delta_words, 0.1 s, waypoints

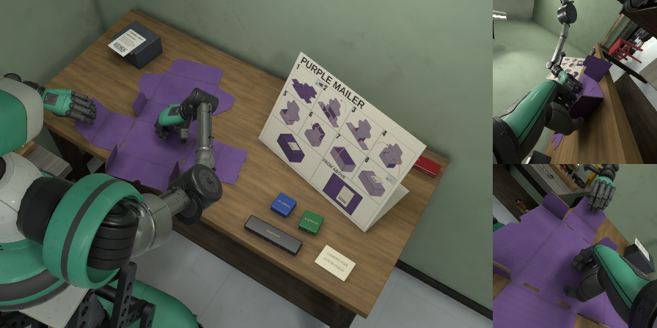R -220 1286 925, 0 100 0, -95 0 32, 42, tips 15 18 124, 21 76 125, 4 75 125, -13 76 122, -28 78 110. L -479 1254 970, 61 78 12, -74 51 43, 28, tips 15 -25 125, 21 -68 126, 4 -68 126, -12 -69 122, -28 -71 109. Base. Camera 2103, 0 84 54, 100 0 0

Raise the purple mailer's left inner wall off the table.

R right 3 down 8 near 3 tipaway 0 open 4t501495500i500501500m500500500r500499500l500500500 L away 2 tipaway 0 close 9t500493498i500505499m500502499r500503500l500503500 B500501500
